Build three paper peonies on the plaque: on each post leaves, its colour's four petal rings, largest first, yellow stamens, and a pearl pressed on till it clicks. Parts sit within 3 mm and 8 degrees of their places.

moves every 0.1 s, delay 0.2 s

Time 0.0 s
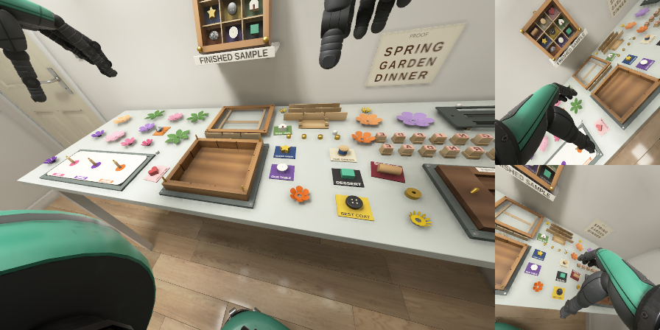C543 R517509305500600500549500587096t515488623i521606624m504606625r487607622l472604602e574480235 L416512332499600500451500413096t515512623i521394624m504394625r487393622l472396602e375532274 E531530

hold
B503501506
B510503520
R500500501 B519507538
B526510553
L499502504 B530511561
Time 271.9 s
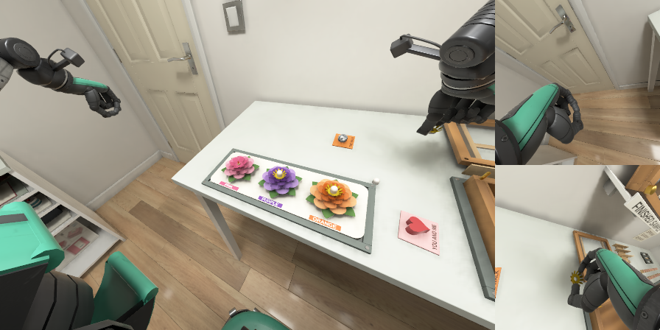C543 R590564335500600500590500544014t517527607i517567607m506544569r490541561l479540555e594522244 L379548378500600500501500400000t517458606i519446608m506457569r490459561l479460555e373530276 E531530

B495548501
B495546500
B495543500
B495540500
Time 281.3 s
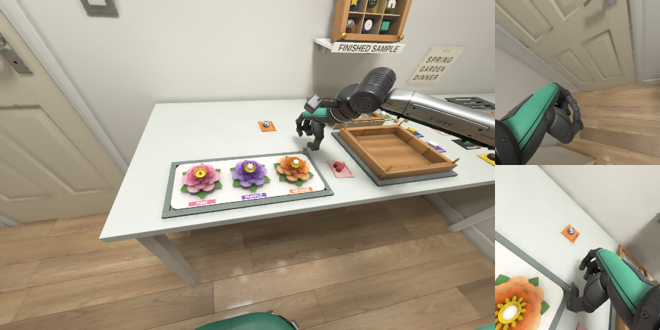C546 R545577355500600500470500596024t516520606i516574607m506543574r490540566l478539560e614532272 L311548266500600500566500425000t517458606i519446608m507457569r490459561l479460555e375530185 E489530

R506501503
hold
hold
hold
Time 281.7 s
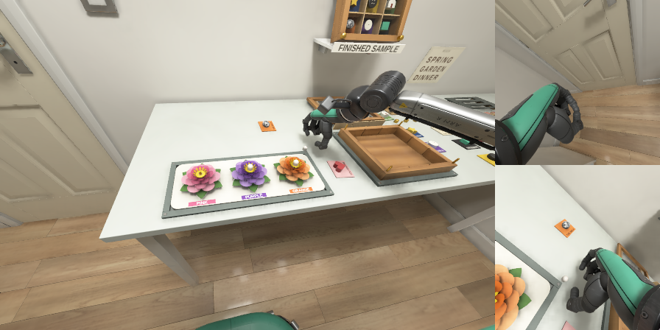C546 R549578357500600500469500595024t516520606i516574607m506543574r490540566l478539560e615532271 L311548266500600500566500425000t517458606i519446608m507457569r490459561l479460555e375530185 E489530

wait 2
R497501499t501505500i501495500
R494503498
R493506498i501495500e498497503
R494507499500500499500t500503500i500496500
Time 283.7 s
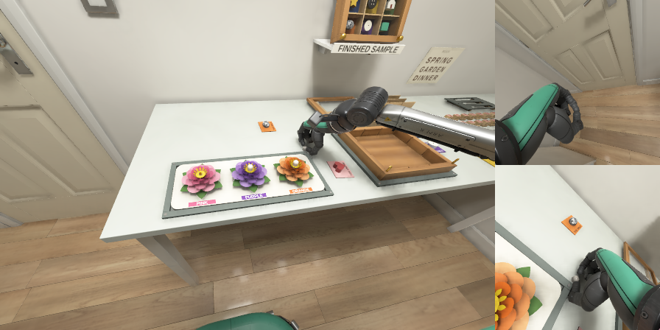C546 R546586357501600500469500595005t517532606i518561608m506544574r490540566l478539560e614533272 L311549266500600500566500425000t517458606i519446608m507457569r490459561l479460555e375530185 E489530

Rt500502500i500495500
Rt500499500i500499499
Rt501501499i501497498m500500498r500500498l501500499
Rt501503498i501497497m500500497r500500497l501500497
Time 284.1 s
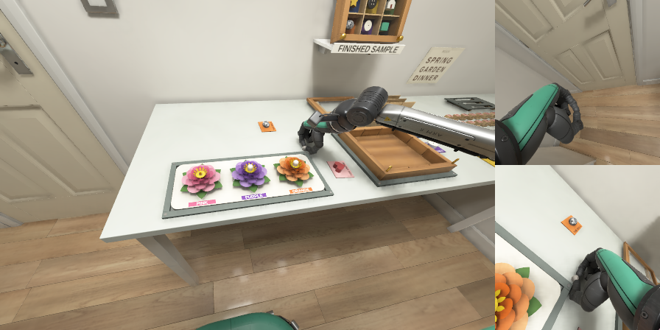C546 R546585357501600500469500595001t517534607i518556609m506544574r490540566l478539560e614533272 L311549266500600500566500425000t517458606i519446608m507457569r490459561l479460555e375530185 E489530

R500499499t501504498i501496498m500500497
R500491499m500500497r500500497l501500497
R497483498m500500497r500500497l500500497
R484481492500502500500m500500497
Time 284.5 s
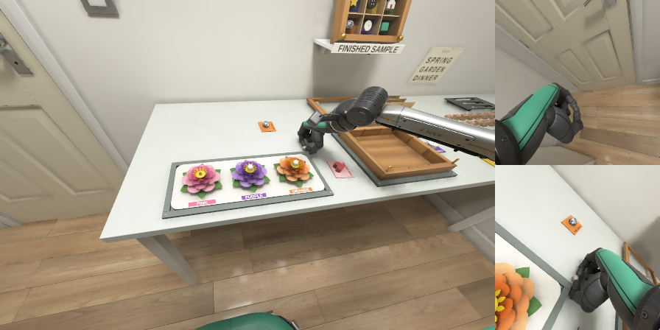C546 R546585356501600500469500595001t518534606i519557608m506544571r490540563l479539557e614533272 L311549266500600500566500425000t517458606i519446608m507457569r490459561l479460555e375530185 E489530

R469484484500505500500m500500497r500500497l500500498
R459486479500506500500
R455487477500507500500m500500497r500501498l500501498
R454487477500507500500e481491524
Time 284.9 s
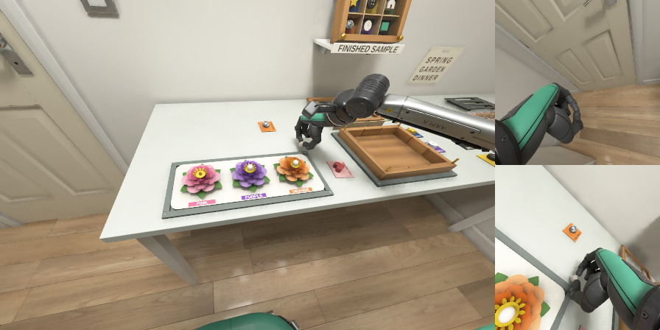C546 R537578352500600500473500596001t518534606i519557608m506544568r490540560l479539554e611531276 L311549266500600500566500425000t517458606i519446608m507457569r490459561l479460555e375530185 E489530

R453488477500507500500
R453490476500507500500m500501499r499501499l500501499
R453490476500507500500
R453491475499507500500
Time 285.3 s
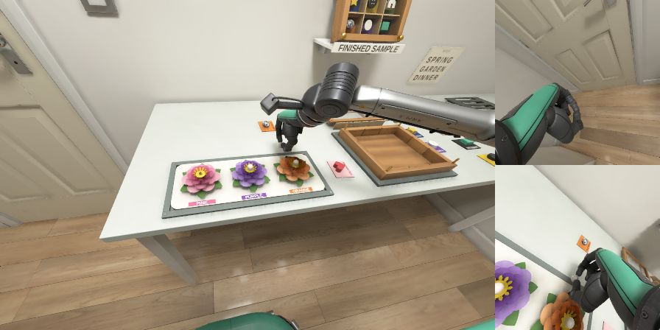C546 R518573342500600500483500599001t518534606i519557608m506544565r490541559l479540553e601528287 L311548266500600500566500425000t517458606i519446608m507457569r490459561l479460555e375530185 E489530

R452493475500507500500
R452494476500507500500e453489525
R453495476500507500500
R453497476500507500500
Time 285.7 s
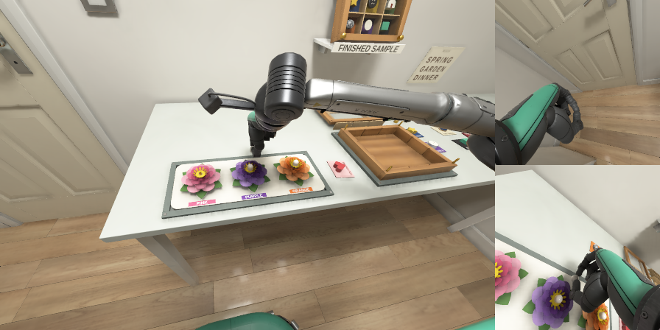C546 R497569331500600501494500600002t518534606i519557608m506545565r490541558l478541552e583524299 L311548266500600500566500425000t517458606i519446608m507457569r490459561l479460555e375530185 E489530

R455499477500507500500
R465499482500505501500
R477499487500503501500
R488500493
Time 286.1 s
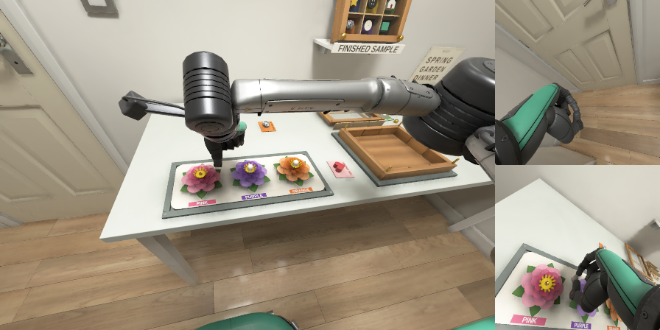C546 R478569321501600500504500600002t518534606i519557608m506545565r490541558l478541552e562522305 L311549266500600500566500425000t517458606i519446608m507457569r490459561l479460555e375530185 E489530

R495500497500501500500
hold
hold
hold
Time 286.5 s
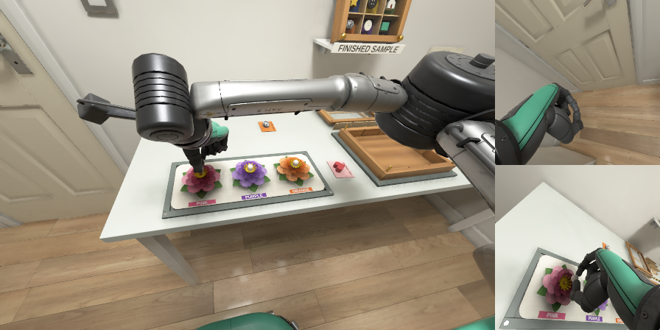C546 R473569318500600500507500600002t518534606i519557608m506545565r490541558l478541552e557522305 L311549266500600500566500425000t517458606i519446608m507457569r490459561l479460555e375530185 E489530

hold
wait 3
R498502498
R497504497
R497506496
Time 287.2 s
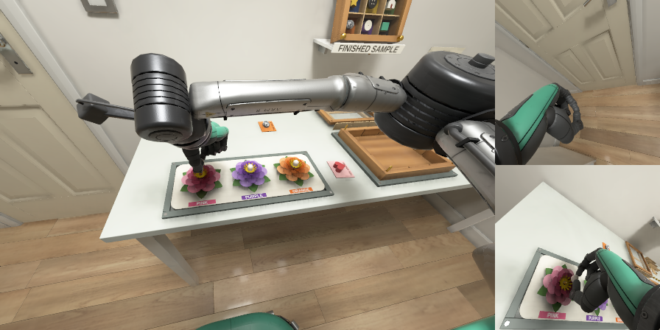C546 R474569318500600500507500600002t518534606i519557608m506545565r490541558l478541552e557522305 L311549266500600500566500425000t517458606i519446608m507457569r490459561l479460555e375530185 E489530

R498507497
R499508498
R499508499
R500508499
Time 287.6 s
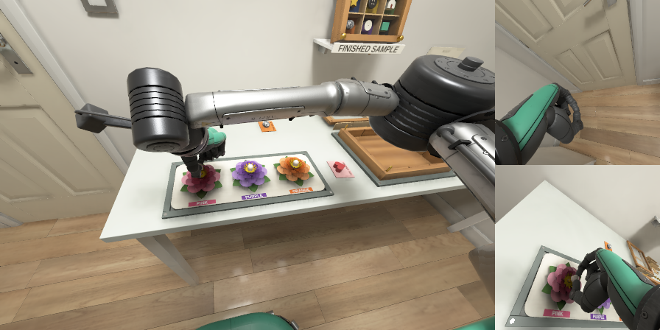C546 R472572317500600500507500600002t518534606i519557608m506545565r490541558l478541552e556523305 L311549266500600500566500425000t517458606i519446608m507457569r490459561l479460555e375530185 E489530

R500508500
R500505500
R500502500
hold
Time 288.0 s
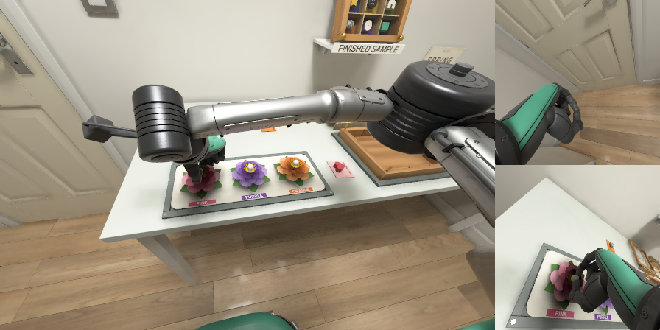C546 R472575317500600500506500600002t518534606i519557608m506545565r490541558l478541552e556524306 L311549266500600500566500425000t517458606i519446608m507457569r490459561l479460555e375530185 E489530

hold
R500499500t500501499i500497499
Rt500499500i500499500
R500498500i500501500
Rt500498500i500502500
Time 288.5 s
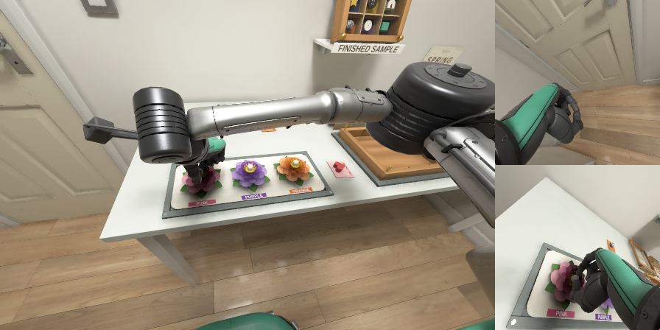C546 R472575317500600500506500600002t518534606i519557608m506545565r490541558l478541552e556524306 L311549266500600500566500425000t517458606i519446608m507457569r490459561l479460555e375530185 E489530

R501496499t500497500i500503500
R501494499t500498500i500504500m500500502r500500501l500500501
R500494500t500501500m500499505r500500502
R499496501499500500500i499502499m500499507r501497504l501498505
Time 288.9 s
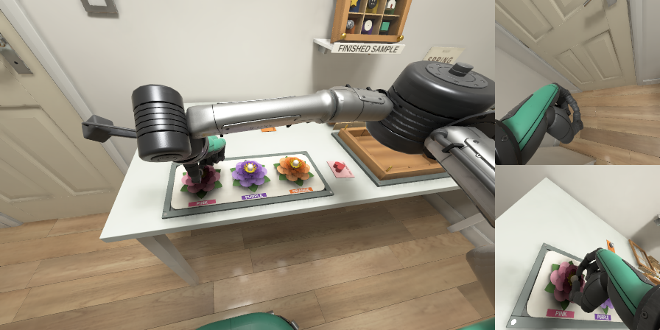C546 R472574316500600500507500600006t518531606i519559608m506545565r490541558l478541552e556524306 L311549266500600500566500425000t517458606i519446608m507457569r490459561l479460555e375530185 E489530

R499497501t500501500r500499506
Rm500500504l500500503
Rr500501503l500500503
Rm500500502r500500502l500500502
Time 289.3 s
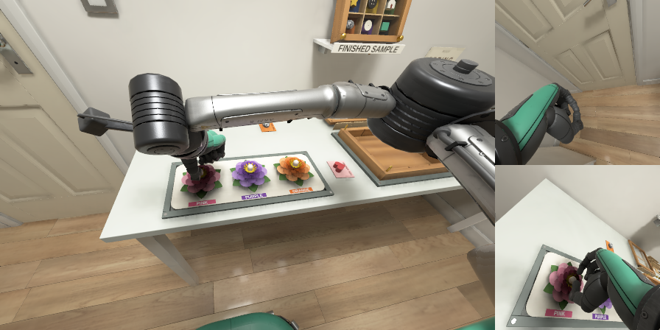C546 R472572317500600499507501600005t518532606i518562607m506544571r490539563l479539557e556523305 L311549266500600500566500425000t517458606i519446608m507457569r490459561l479460555e375530185 E489530

hold
Rr500500501l500500501
Rt500503500i500498500m500500501
Rt500505500i501496500
R500500499501500500500i501495500
R500501499i501495500
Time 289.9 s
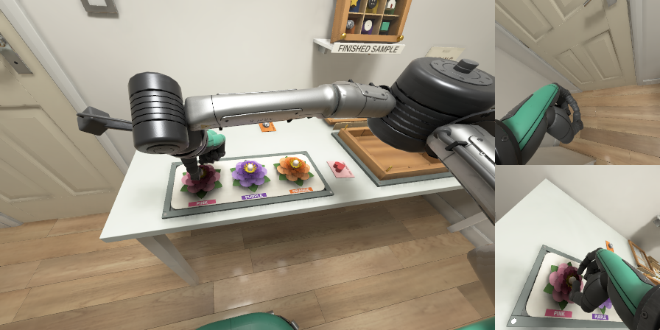C546 R472572317500600500506500600004t518533606i518561608m506543574r490540566l478539559e556523306 L311549266500600500566500425000t517458606i519446608m507457569r490459561l479460555e375530185 E489530

R500503500i500495500l501500500
R501506500i500495500
R501507500t499501500i500495500
R500509500t500502500
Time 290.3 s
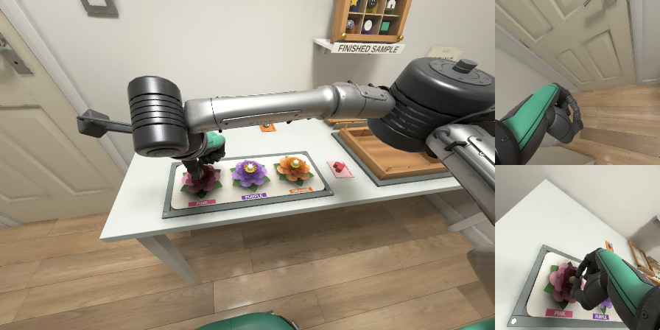C546 R472573317500600500506500600000t518537606i519555608m506543574r490540566l479539559e556524306 L311549266500600500566500425000t517458606i519446608m507457569r490459561l479460555e375530185 E489530

R500513500
R501515499t500503501i500500501
R501516499
R501516500i500501501
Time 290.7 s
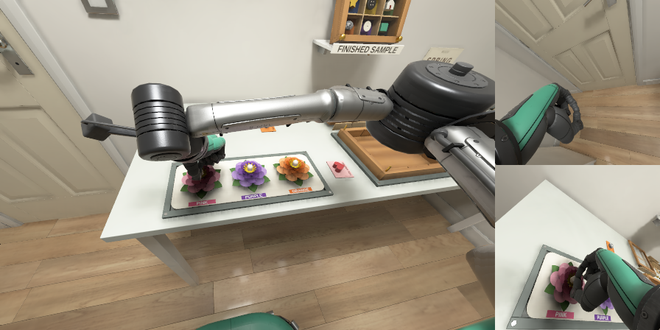C546 R472574317499600502507499600000t518537605i519554607m507543574r490540566l479539559e555524306 L311549266500600500566500425000t517458606i519446608m507457569r490459561l479460555e375530186 E489530

hold
R501510501t500500501i500498500
R501504501t500501501i500497500m500500498r500500498l500500499
R500498501m500500497l500500498
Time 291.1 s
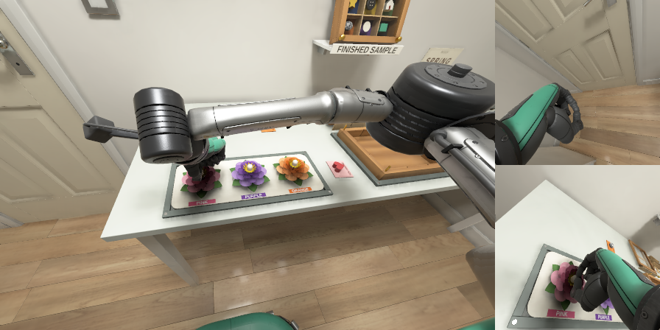C546 R472575317499600502506498600000t518538604i519556606m506544574r490540566l479539559e556524307 L311549266500600500566500425000t517458606i519446608m507457569r490459561l479460555e375530186 E489530

R500493500r500500497
R500492500t500503499i500498499m500500498r500501498l500500498
R501493500t501503499i501497499m500500498r500501498
Rt501504499i501496499m500500498r500501498l500501498
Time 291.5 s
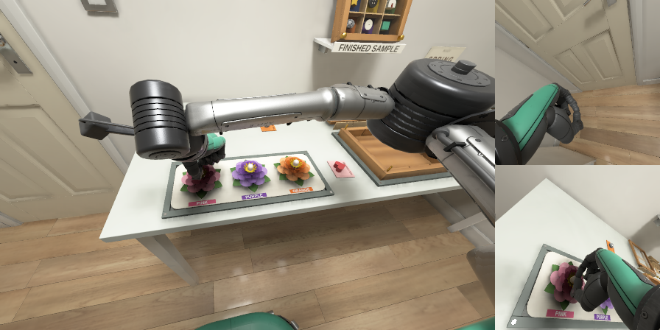C546 R472573316500600500507500600000t518538605i519553606m507544572r490540563l479539557e556523305 L311548266500600500566500425000t517458606i519446608m507457569r490459561l479460555e375530185 E489530

R500499500t500502502i500498502m500500504r500499503l500500503
Rt499502502r500499504
Rt500503501
Rt501505497i501495497m499500500r500501500l501500500
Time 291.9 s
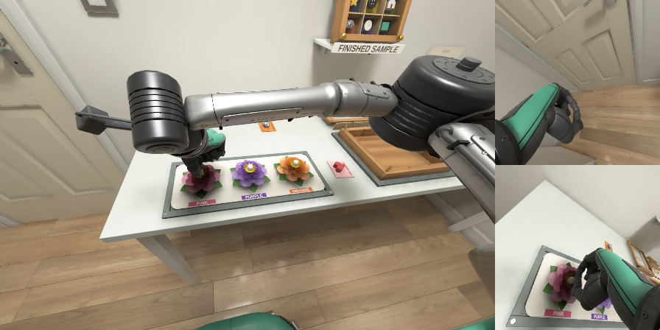C546 R472572317500600500506500600000t518540606i520552607m507543572r490540564l479539558e556523305 L311548266500600500566500425000t517458606i519446608m507457569r490459561l479460555e375530185 E489530

Rt501503498i501497498m500500497r500500497l501500497
R501498500t500502498i500497498m500500498r500500498l501500498
R505490501t500497500i499504500l500500499 Lt500504501i500496500m500500501r500500501l500500501
R511480502t500489501i498515501m500500501r500500501l500500501e512483496 Lt499514502i498486500m500500502r500500502l500501502
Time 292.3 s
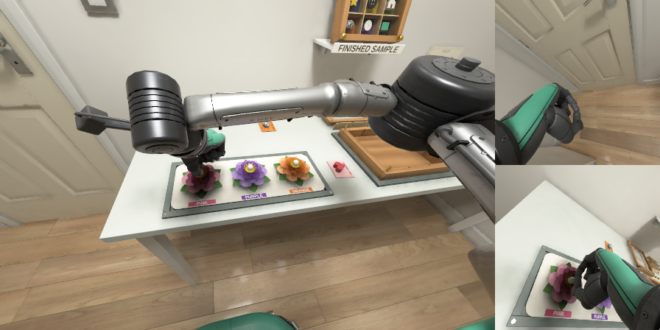C546 R472571317500600500506500600000t517541606i520552608m506543572r490540564l479539557e556523305 L311549266500600500566500425000t517458606i519446608m507457569r490459561l479460555e375530185 E489530

R520470503t499482500i497521500m500500502r500500502l500500502e522475493 Lt499521501i498481500m500501504r500501505l500502503
R528465504t499483501i498518500e530478491 Lt500517499i498484500r500501503
R532465505t499488499r500500502 Lt500512500i499492500m500500504r500500502l500500502
R532467506 Lt500505500r500500501
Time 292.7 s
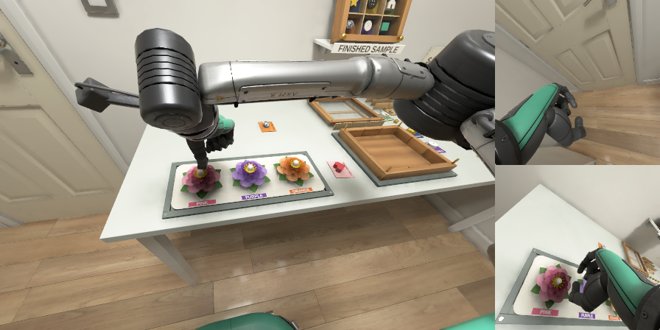C546 R480560318500600501507499600017t517525607i517571608m507543574r490540565l479539559e564515303 L311549266500600500566500425018t516476607i517428608m507457572r490460565l478462558e375530185 E489530

R526475504499500500500 Lt500502500
R519483503
R510492502
hold
